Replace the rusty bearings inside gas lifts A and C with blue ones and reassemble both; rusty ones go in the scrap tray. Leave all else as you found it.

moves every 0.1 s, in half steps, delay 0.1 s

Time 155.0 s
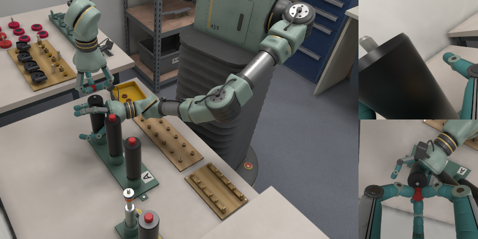C544 R444654438500600500550500414015t500484632i513507631m487508632e434597507 L431681431406499465465502594099t500557647i550471647m450471646e545652428

L522496504
R502500501 L542496509
R502510501m515488487 L567498518
R504522502 L582498527
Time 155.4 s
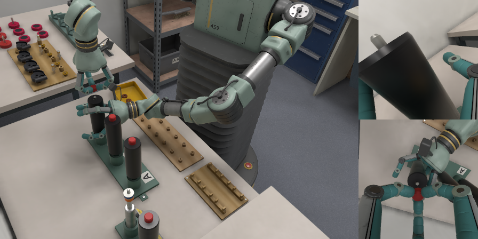C544 R444654438500600500551500414015t500484632i513507631m487508632e434597507 L434681432406499465465501594099t500557647i550471647m450471646e548653426

R504530502 L596498536
R502530501 L600494540
R501526503 L601488544
R501522503 L596482545502500501500
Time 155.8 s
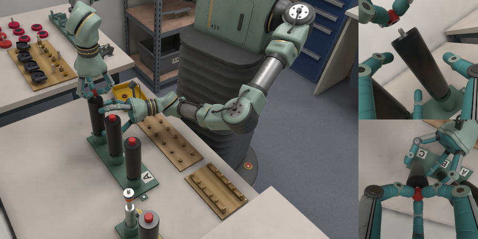C544 R444660438500600500550500414015t500484632i513507631m486508632e433600507 L451681437406500465465502594099t500557647i550471647m450471646e560657420

R502518501 L579480539
R502518501 L557480529502500501500
R504520502 L530486516
R504524502t500513491i484491487m516488486
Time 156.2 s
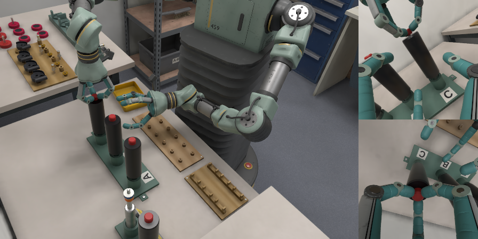C544 R444663438500600500550500414015t500484632i513507631m486508632e433603508 L466678444406500465465501594099t500557647i550471647m450471646e570662417

R502526501t500515489i482490485m518487484 L502498501
Rt500517488i480489483m522488482
Rt500518488i479488482m523488481
hold
